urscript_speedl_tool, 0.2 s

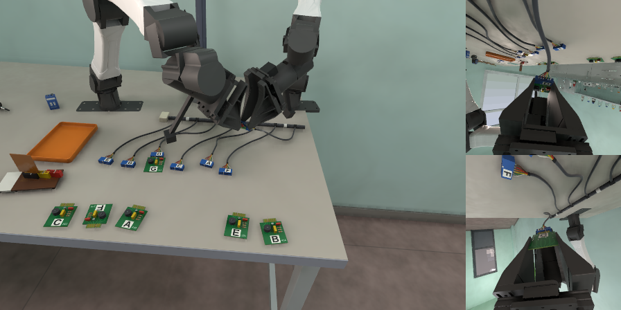R 10 344 549, 69 59 42, -53 1 85, 44. L 53 358 574, -75 50 -43, 48 -2 -88, 31. Camera 463, 3 63 78, 100 -4 0

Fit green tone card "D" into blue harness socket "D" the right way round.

speedl(in_tool([0.002, 0.002, 0.011, 0.02, -0.06, 0.02]), a=5) # right
rq_move(140) # right
speedl(in_tool([0.005, -0.001, -0.002, 0.01, 0.02, -0.02]), a=5) # left
rq_move(183) # left
